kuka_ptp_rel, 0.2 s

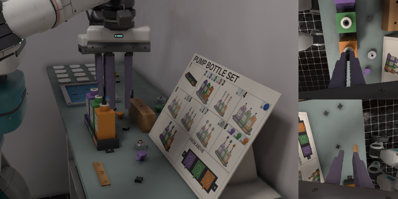R joints 127 65 -105 110 -69 102 -37, 390 -320 229, 0 0 -100, -99 14 0, 21. L joints 113 4 -97 93 -67 84 10, 372 -57 171, 0 0 -100, 98 22 0, 8. Torso joints 327. Base. Camera 307 -1092 509, 18 93 -33, 98 -18 2

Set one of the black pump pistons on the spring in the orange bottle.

L: PTP_REL {A1 -0.37, A2 -0.08, A3 -0.29, A4 0.17, A5 -0.39, A6 -0.37, A7 0.15}
L: GRIP(0.4)
